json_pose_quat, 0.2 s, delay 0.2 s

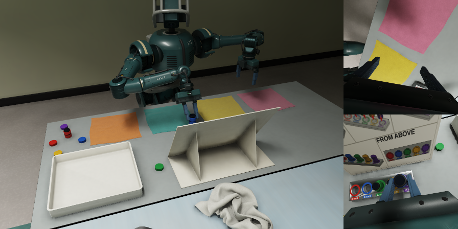R 509 -191 133, 55 -14 -82, -23 -97 0, 33. L 399 250 170, -1 0 -100, 100 -1 -1, 110. Base. Camera 1371 -813 807, -73 43 -53, 52 85 -2
{"right": {"position": [0.509, -0.191, 0.133], "rotation": [0.037, 0.948, -0.111, 0.296], "gripper": 0.033}, "left": {"position": [0.399, 0.250, 0.170], "rotation": [0.004, -0.709, -0.705, 0.000], "gripper": 0.110}, "base": [0.000, 0.000, 0.000]}

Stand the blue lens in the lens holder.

{"right": {"position": [0.536, -0.097, 0.133], "rotation": [0.035, 0.947, -0.114, 0.298], "gripper": 0.001}, "left": {"rotation": [0.003, -0.709, -0.705, 0.001]}}
